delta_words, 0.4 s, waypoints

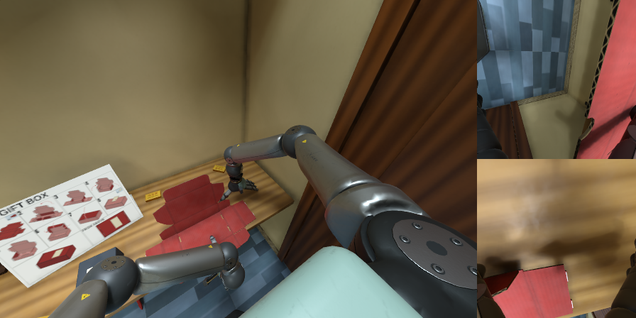R 0 743 550, 8 99 10, 90 -12 42, 126, tips 0 -102 125, 23 102 129, 0 102 129, -23 102 129. L -77 825 256, -25 86 43, -45 -50 74, 126, tips 0 104 124, 23 -102 128, 0 -102 128, -23 -102 128. Base. Camera 1550, 0 66 75, 100 0 0

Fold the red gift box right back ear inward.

R right 29 down 2 near 19 tipaway 8 cw 5 tipleft 1t500500500i500500500m500500500r500500500 L left 1 down 12 near 5 tipnear 5 tipright 2t500475516i500500500m500500500r500500500 B500500500
